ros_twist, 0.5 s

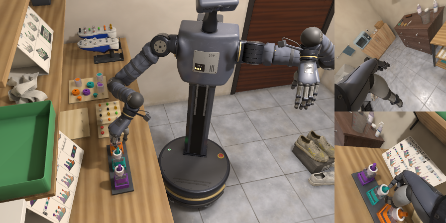R 499 -349 158, 7 -4 -100, 79 -61 8, 13, tips 15 27 125, 15 67 125, 6 43 74, -10 40 66, -21 39 59. L 419 355 471, 0 0 -100, -100 0 0, 96, tips 15 12 123, 21 -106 124, 4 -106 125, -13 -107 122, -28 -104 102. Base. Camera 1352 -9 1184, -73 -10 -68, -15 99 1

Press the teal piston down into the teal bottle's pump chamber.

right_twist: {linear: {x: 0.005, y: -0.004, z: 0.032}, angular: {x: 0.00, y: 0.00, z: 0.00}}
right_gripper: {position: 0.013}
right_thumb: {thumb_x: 0.000, thumb_y: 0.000, thumb_z: 0.000}
right_index: {index_x: 0.000, index_y: -0.002, index_z: 0.000}
right_middle: {middle_x: 0.000, middle_y: 0.000, middle_z: 0.000}
right_ring: {ring_x: 0.000, ring_y: 0.000, ring_z: 0.000}
right_little: {little_x: 0.000, little_y: 0.000, little_z: 0.000}
left_twist: {linear: {x: 0.000, y: 0.000, z: 0.000}, angular: {x: 0.00, y: 0.00, z: 0.00}}
left_gripper: {position: 0.096}
left_thumb: {thumb_x: 0.000, thumb_y: 0.000, thumb_z: 0.000}
left_index: {index_x: 0.000, index_y: 0.000, index_z: 0.000}
left_middle: {middle_x: 0.000, middle_y: 0.000, middle_z: 0.000}
left_ring: {ring_x: 0.000, ring_y: 0.000, ring_z: 0.000}
left_little: {little_x: 0.000, little_y: 0.000, little_z: 0.000}
cmd_vel: {linear: {x: 0.000, y: 0.000}, angular: {z: 0.000}}
